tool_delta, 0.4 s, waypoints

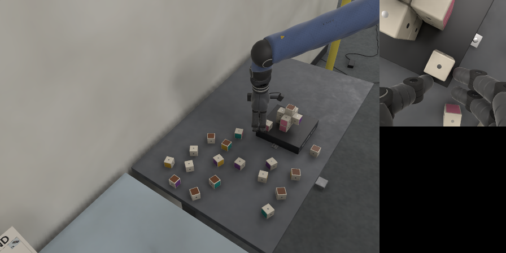R 216 945 968, 7 100 0, -26 2 -96, 26, tips 0 -25 176, 15 24 178, -15 24 178. Base. Camera 1013, -6 70 72, 100 8 0

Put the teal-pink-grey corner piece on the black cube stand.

R523492502498501495492t500503500i500497500m500498500 B500500500
